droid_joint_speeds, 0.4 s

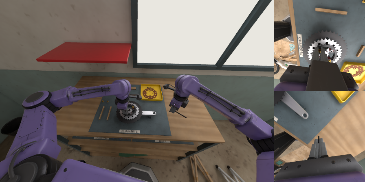R joints 79 40 108 108 -48 -129 -131, 469 -129 124, 0 0 -100, 89 -45 0, 4. L joints 85 53 96 121 -54 -114 -159, 418 158 88, -1 0 -100, 100 9 -1, 8. Torso joints 731. Base. Head 13 46. Camera 128 17 599, 68 15 -72, 22 -98 0

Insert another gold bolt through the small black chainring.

[-0.01, 0.01, 0.00, 0.01, -0.01, 0.01, 0.00, 1.00, 0.16, 0.02, -0.18, 0.02, -0.03, 0.14, 1.31, 0.75, 0.004, 0.000, 0.000, 0.000, 0.00, 0.00]
